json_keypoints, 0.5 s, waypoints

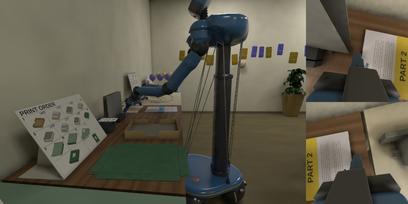R 698 -386 28, 56 1 -83, 1 -100 0, 0. L 699 -52 29, 56 0 -83, 0 -100 -1, 0. Base. Camera 211 1380 395, 15 -97 -19, -99 -15 -4
{"right": {"points": [630.3, -386.6, 126.9, 697.6, -375.9, 27.6, 697.8, -395.9, 27.6]}, "left": {"points": [631.3, -53.0, 128.4, 698.8, -62.4, 29.2, 698.8, -42.4, 29.3]}, "base": [0.0, 0.0, 0.000]}

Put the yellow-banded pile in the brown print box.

{"right": {"points": [630.9, -370.9, 118.4, 698.7, -360.3, 19.5, 698.8, -380.4, 19.5]}, "left": {"points": [631.4, -68.8, 119.5, 699.2, -78.5, 20.5, 699.3, -58.5, 20.5]}, "base": [-0.1, -0.1, 0.000]}
